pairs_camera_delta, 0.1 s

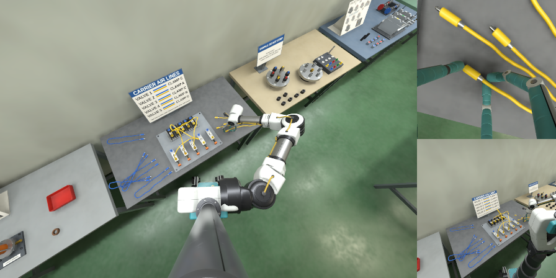R 186 -81 1238, -1 36 93, 94 -31 14, 28, tips 0 -47 200, 6 3 200, -6 4 200. Base. Head -2 69. Camera 1142, 0 -36 -93

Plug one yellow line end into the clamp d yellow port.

position x=+1 y=+0 z=+1 rotation rx=+0.1 ry=+0.2 rz=+0.0 grip=-1 thumb thumb_x=+0 thumb_y=+1 thumb_z=-2 index index_x=+0 index_y=+0 index_z=+0 middle middle_x=+0 middle_y=+0 middle_z=+0 | base forward=+0 left=+0 turn_left=+0.0
